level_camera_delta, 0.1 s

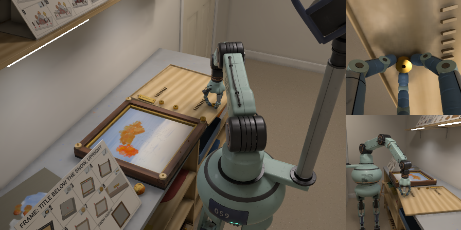R 232 1090 1610, 0 100 0, -26 0 96, 28, tips 0 -22 146, 19 11 146, -19 11 147. Base. Camera 1110, 1 59 81, 100 -1 0

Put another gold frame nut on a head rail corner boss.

R500500500500500500481t500504500i496498500m504498500
